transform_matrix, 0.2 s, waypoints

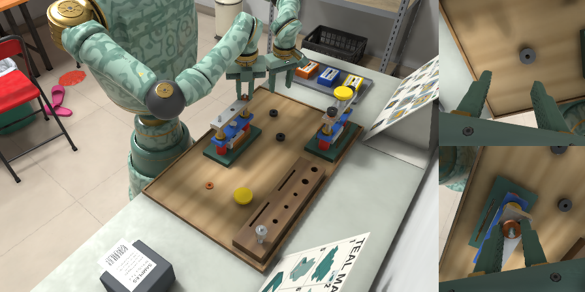R 386 44 166, 0 0 -100, 77 64 0, 22. L 418 205 115, 0 0 -100, -50 -87 0, 50. Base. Camera 870 -676 822, -45 54 -71, 79 61 -4
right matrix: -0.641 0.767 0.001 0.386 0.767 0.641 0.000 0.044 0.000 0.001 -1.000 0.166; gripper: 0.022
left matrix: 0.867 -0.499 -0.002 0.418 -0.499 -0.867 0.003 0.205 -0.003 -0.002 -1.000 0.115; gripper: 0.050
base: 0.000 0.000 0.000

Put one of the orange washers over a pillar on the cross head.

right matrix: -0.641 0.767 0.001 0.386 0.767 0.641 0.001 0.044 0.000 0.002 -1.000 0.164; gripper: 0.000
